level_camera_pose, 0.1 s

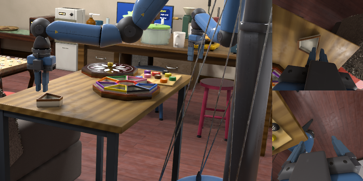R 337 393 2190, 0 100 0, 61 0 79, 94. L -334 416 1506, 0 100 0, -99 0 15, 16. Base. Camera 480, 1 26 97, 100 -5 0
R584598798500600500561500579094 L417604627500600500401500515016 B500500500

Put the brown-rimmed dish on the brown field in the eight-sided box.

L417605627
